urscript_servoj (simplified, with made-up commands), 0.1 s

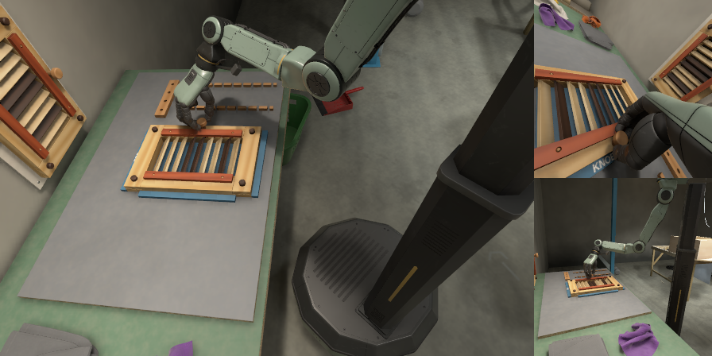R joints -7 17 78 37 -83 -72, 579 195 75, 0 3 -100, 19 98 3, 20, tips 18 36 148, 31 75 150, 7 75 149, -13 49 75. Torso joints 772. Base. Camera -122 488 746, 48 -34 -81, -68 -72 -10
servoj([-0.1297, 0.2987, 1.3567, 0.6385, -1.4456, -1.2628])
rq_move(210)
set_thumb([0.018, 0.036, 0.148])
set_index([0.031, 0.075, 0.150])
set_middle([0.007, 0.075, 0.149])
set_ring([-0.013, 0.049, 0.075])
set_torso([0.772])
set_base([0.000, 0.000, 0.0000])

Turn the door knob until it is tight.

servoj([-0.1593, 0.1889, 1.5062, 0.5345, -1.2757, -0.9474])
rq_move(244)
set_thumb([0.021, 0.050, 0.144])
set_index([0.030, 0.067, 0.148])
set_middle([0.007, 0.069, 0.147])
set_ring([-0.013, 0.049, 0.072])
set_base([0.000, 0.000, -0.0004])
